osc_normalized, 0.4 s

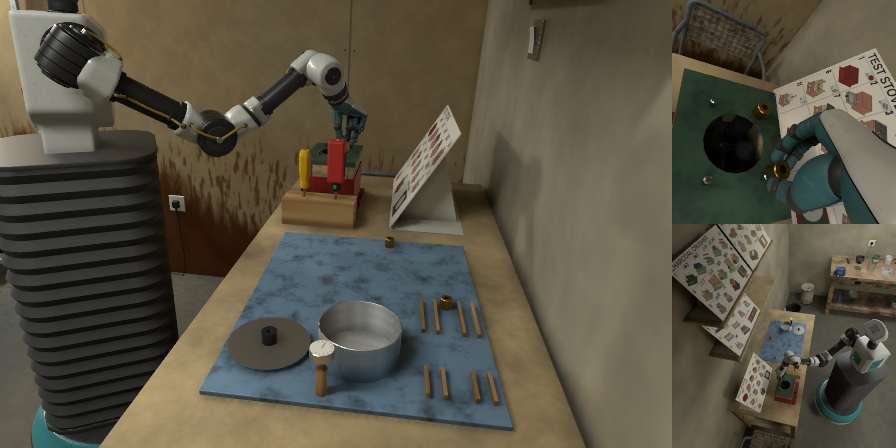R 655 -115 191, 1 0 -100, 87 49 1, 14, tips 16 33 125, 24 62 125, 6 62 125, -10 43 56, -22 42 51. Base. Camera 150 -1307 505, 35 85 -40, 93 -36 3

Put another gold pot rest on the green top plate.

[-0.020, -0.001, -0.081, 0.001, 0.043, 0.000, 1.00, 0.000, 0.000, 0.000, 0.000, 0.000, 0.000, 0.000, 0.000, 0.000, 0.000, 0.000, 0.000, 0.000, 0.000, 0.000, 0.000, 0.000, 0.000]
